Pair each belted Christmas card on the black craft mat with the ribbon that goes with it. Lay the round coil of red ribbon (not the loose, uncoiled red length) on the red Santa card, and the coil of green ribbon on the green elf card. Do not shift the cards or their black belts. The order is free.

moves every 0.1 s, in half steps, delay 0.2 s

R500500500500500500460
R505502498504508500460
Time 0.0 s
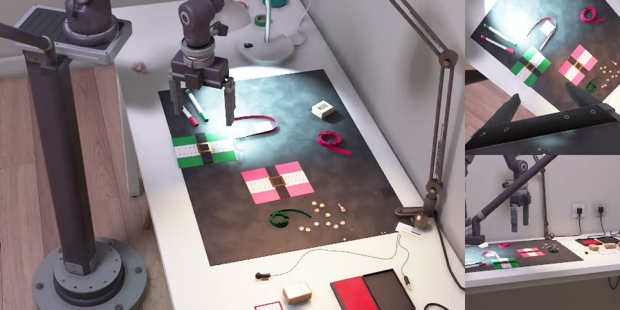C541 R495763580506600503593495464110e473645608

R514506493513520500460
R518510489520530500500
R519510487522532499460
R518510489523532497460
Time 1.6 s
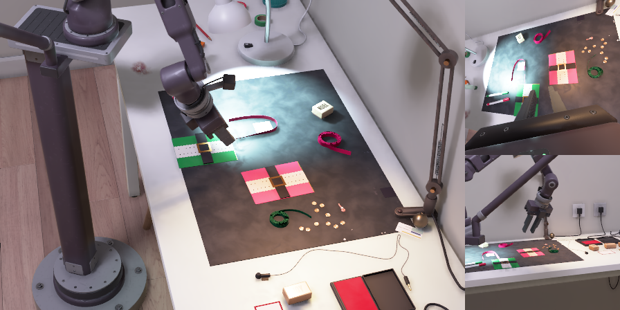C541 R507770572538584540545521413030e467663578

R515512487513532482500
R517512488509532480500
R517512488507532479500
R517512488503532479500e459524470
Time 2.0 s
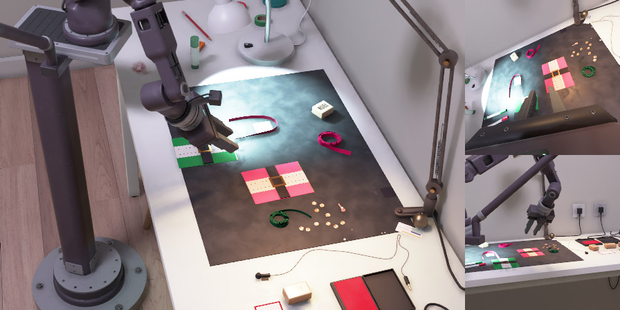C541 R510772569557573537528525407030e460668570

R517514486499532482500e466526473
R517514486495534482500e467526476
R517514488492534483500e472530476
R518516489488536488500e484530482
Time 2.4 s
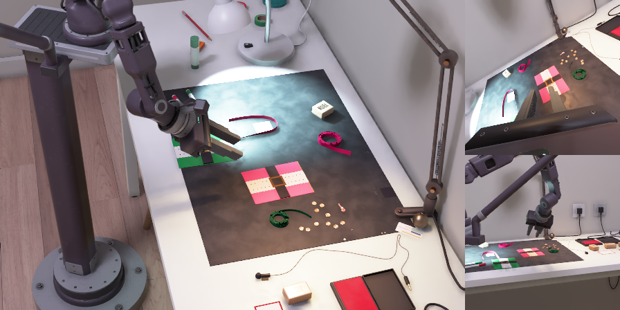C541 R515775566575563520507523403030e450674562

R519516487486536491500e507528490
R519518487485534495500e535524501
R520518485481534498500e558524509
R522522486479534502500e569524517
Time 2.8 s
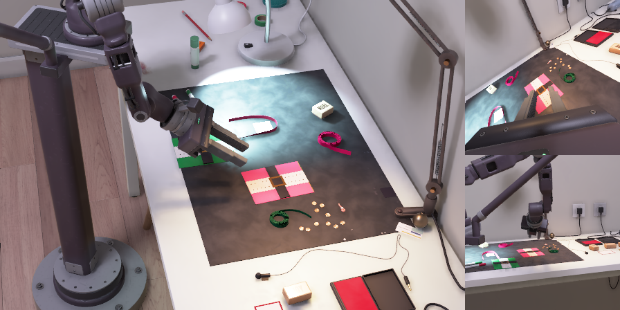C541 R518778564581559496484515402030e451680560

R523522484480534506500e575526524
R517518488484526506500
R508508493
hold
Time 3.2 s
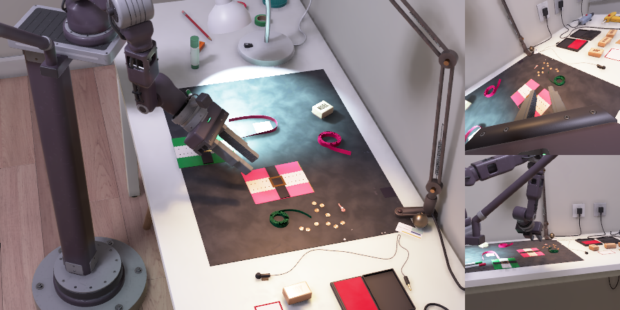C541 R522783561575559471463502407030e465685564

hold
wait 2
R514504489
R527510475499500502500
R541518464
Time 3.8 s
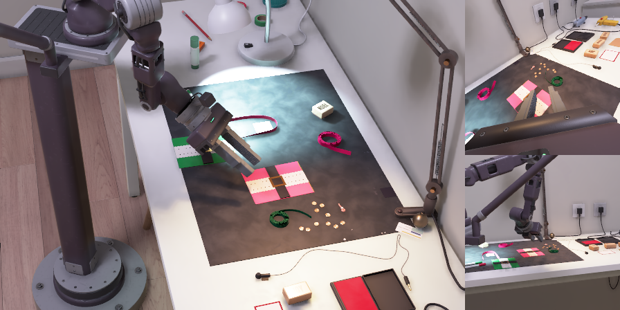C541 R523783560575559469462501408030e465685564

R551524457
R551528455
R547530460
R540532466
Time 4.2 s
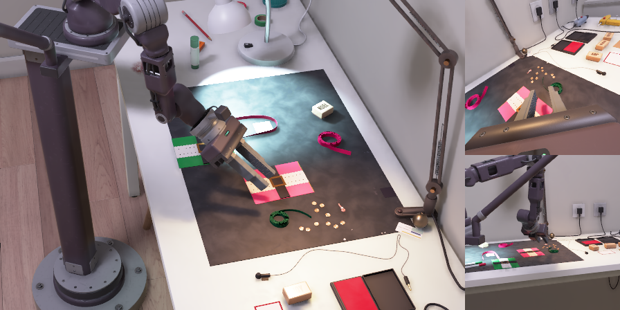C541 R532787553575559469462500408030e468688564

R530534472
R518536484
R509534491
R503526497
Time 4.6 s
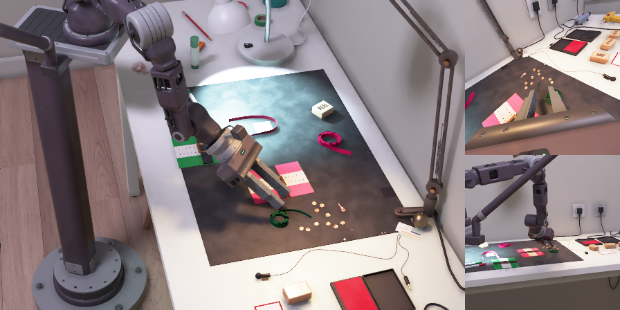C541 R539794546575559469462500408030e470695564

R500520500
hold
R500504500
hold
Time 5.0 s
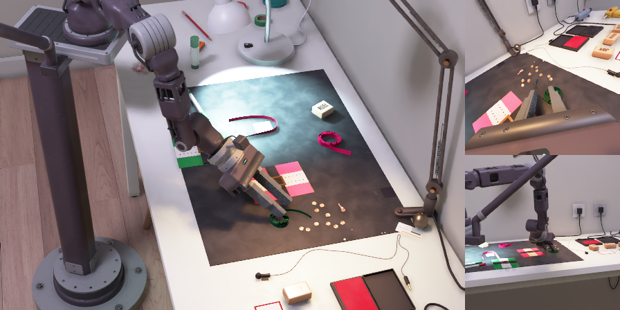C541 R540799545574559469462500408030e471701563

R500500500500500500476
hold
hold
hold
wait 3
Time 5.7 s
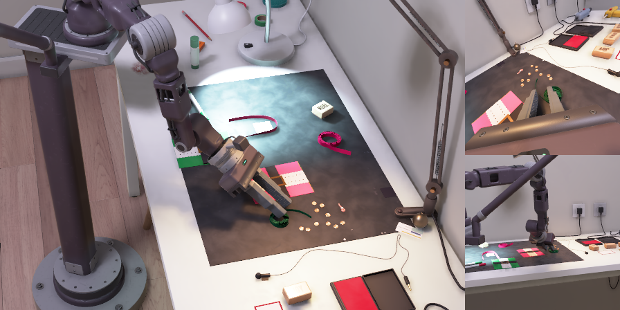C541 R540799545574559469462500408005e471702563

hold
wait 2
R500484500e493488497
R499466502
R491448511500496500500
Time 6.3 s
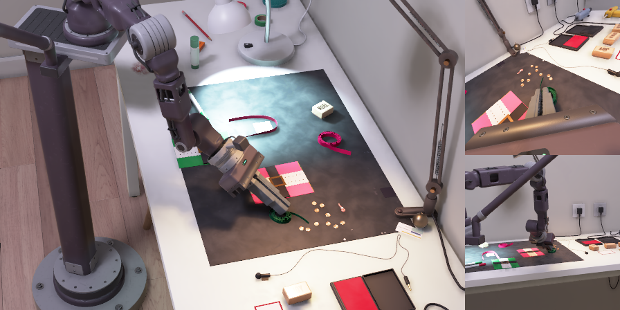C541 R540799545574559469462500408005e471702563

R478440523500490500500
R461442541500484500500
R447450557501480503500
R445468558501480503500
